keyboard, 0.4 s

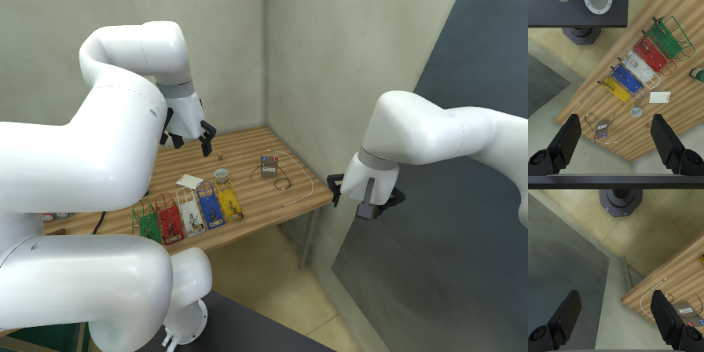R 235 412 350, 0 100 0, -92 0 39, 89. L -199 325 491, 0 100 0, -92 0 39, 89. Camera 714, 0 66 75, 100 0 0

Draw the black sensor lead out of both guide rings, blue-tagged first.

L> d8 f5 w5 e2 j1 x7
